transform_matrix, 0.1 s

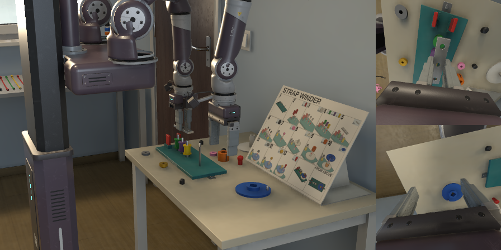R 294 -258 171, 0 0 -100, 0 100 0, 94. L 369 177 103, 0 1 -100, 100 7 0, 23. Base. Camera -362 -1446 629, 40 87 -28, 91 -42 0
right matrix: -1.000 0.000 -0.002 0.294 0.000 1.000 0.002 -0.258 0.002 0.002 -1.000 0.171; gripper: 0.094
left matrix: -0.071 0.997 -0.001 0.369 0.997 0.071 0.010 0.177 0.010 -0.001 -1.000 0.103; gripper: 0.023
base: 0.000 0.000 0.000

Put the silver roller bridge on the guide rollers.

right matrix: -1.000 0.000 -0.002 0.295 0.000 1.000 0.002 -0.258 0.002 0.002 -1.000 0.171
left matrix: -0.002 1.000 -0.002 0.363 1.000 0.002 0.010 0.171 0.010 -0.002 -1.000 0.090; gripper: 0.013
